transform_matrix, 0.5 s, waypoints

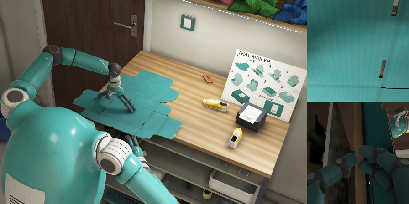R 381 -97 866, 67 74 0, 0 0 100, 2, tips 0 -10 145, 12 10 147, -12 8 146. L 547 76 880, 7 -2 -100, 0 100 -2, 126, tips 0 102 125, 12 -103 128, -12 -102 129. Base. Camera -824 -768 2261, 70 32 -64, 46 -89 6
right matrix: -0.739 0.001 0.674 0.381 0.674 0.003 0.739 -0.097 -0.001 1.000 -0.003 0.866; gripper: 0.002; thumb: 0.000 -0.010 0.145; index: 0.012 0.010 0.147; middle: -0.012 0.008 0.146
left matrix: -0.998 0.000 0.069 0.547 -0.001 1.000 -0.016 0.076 -0.069 -0.017 -0.997 0.880; gripper: 0.126; thumb: 0.000 0.102 0.125; index: 0.012 -0.103 0.128; middle: -0.012 -0.102 0.129
base: 0.000 0.000 0.000

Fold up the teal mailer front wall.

right matrix: -0.744 0.211 0.633 0.393 0.668 0.242 0.704 -0.097 -0.005 0.947 -0.321 0.914; gripper: 0.004; index: 0.012 0.010 0.146; middle: -0.012 0.011 0.147
left matrix: -0.998 0.004 0.064 0.545 0.003 1.000 -0.010 0.076 -0.064 -0.010 -0.998 0.874; thumb: 0.000 0.099 0.127; index: 0.012 -0.101 0.131; middle: -0.012 -0.103 0.128
